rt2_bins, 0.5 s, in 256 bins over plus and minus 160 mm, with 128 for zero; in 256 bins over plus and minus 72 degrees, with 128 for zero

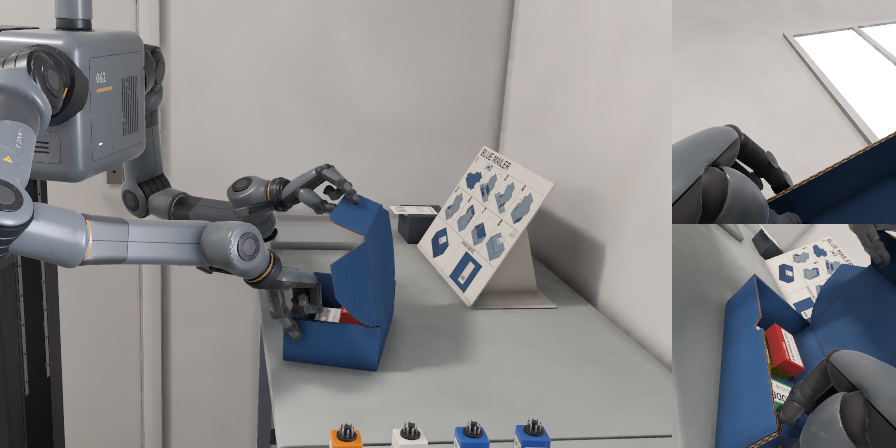R 501 -124 60, 26 7 -96, 47 86 19, 0, tips 13 33 122, 24 50 123, 6 45 63, -14 43 57. L 549 41 237, 88 -27 -39, -40 1 -91, 0, tips 17 -40 122, 25 -63 126, 6 -45 63, -14 -43 57. Base. Camera 758 -1373 600, -16 95 -27, 98 18 5

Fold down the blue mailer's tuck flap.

0 128 128 128 128 128 128 255 128 128 128 128 127 128 128 128 128 128 128 128 129 130 96 128 129 128 193 128 143 130 129 115 127 128 129 136 128 130 135 128 128 128
